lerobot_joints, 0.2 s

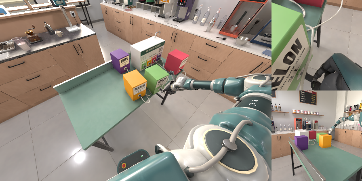R joints 72 83 -111 96 -119 32 -59, 460 -446 52, 32 53 -79, 22 -85 -48, 0, tips 14 40 124, 16 57 126, 6 43 65, -9 41 58, -21 41 52. Torso joints 837. Base. Camera 120 -37 690, 56 -24 -80, -40 -92 0
{"j1.pos": 71.8, "j2.pos": 83.4, "j3.pos": -110.7, "j4.pos": 95.7, "j5.pos": -118.6, "j6.pos": 32.3, "j7.pos": -58.8, "grip.pos": 0, "thumb_x.pos": 14.5, "thumb_y.pos": 40.0, "thumb_z.pos": 123.6, "index_x.pos": 15.8, "index_y.pos": 56.9, "index_z.pos": 126.1, "middle_x.pos": 6.4, "middle_y.pos": 43.5, "middle_z.pos": 64.8, "ring_x.pos": -9.5, "ring_y.pos": 41.3, "ring_z.pos": 57.5, "little_x.pos": -21.4, "little_y.pos": 41.2, "little_z.pos": 52.1, "t1.pos": 836.8, "forward.pos": 0.0, "left.pos": 0.0, "turn_left.pos": 0.0}

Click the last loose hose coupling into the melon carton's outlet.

{"j1.pos": 72.3, "j2.pos": 82.6, "j3.pos": -110.1, "j4.pos": 95.3, "j5.pos": -118.0, "j6.pos": 32.9, "j7.pos": -59.2, "grip.pos": 0, "thumb_x.pos": 20.0, "thumb_y.pos": 74.5, "thumb_z.pos": 104.3, "index_x.pos": 24.1, "index_y.pos": 18.0, "index_z.pos": 103.4, "middle_x.pos": 6.4, "middle_y.pos": 44.4, "middle_z.pos": 63.2, "ring_x.pos": -10.0, "ring_y.pos": 41.6, "ring_z.pos": 56.9, "little_x.pos": -21.3, "little_y.pos": 41.7, "little_z.pos": 51.0, "t1.pos": 836.8, "forward.pos": -0.1, "left.pos": 0.0, "turn_left.pos": -0.1}
